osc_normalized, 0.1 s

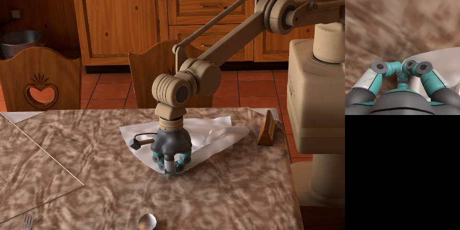R 553 615 782, 5 9 -100, -2 -100 -9, 1, tips 0 -12 113, 8 5 111, -9 5 111. Camera 424 1849 1603, 8 -88 -47, -100 -7 -5

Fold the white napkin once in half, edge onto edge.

[0.015, -0.006, 0.054, 0.034, -0.008, -0.007, 1.00, 0.000, 0.000, 0.000, 0.000, 0.000, 0.000, 0.006, 0.000, -0.002]
